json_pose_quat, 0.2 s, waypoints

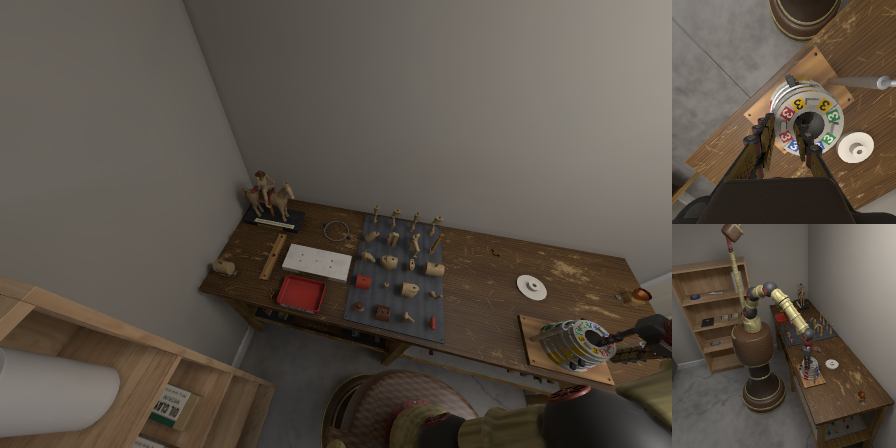R 404 -541 976, 0 0 -100, 60 80 0, 30. Base. Head 16 52. Camera 48 205 1767, 59 17 -79, 27 -96 0
{"arm": {"position": [0.404, -0.541, 0.976], "rotation": [0.001, 0.319, 0.948, 0.002], "gripper": 0.030}, "base": [0.000, 0.000, 0.000], "head": [0.272, 0.909]}

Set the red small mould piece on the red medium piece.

{"arm": {"rotation": [0.001, 0.319, 0.948, 0.003], "gripper": 0.041}}
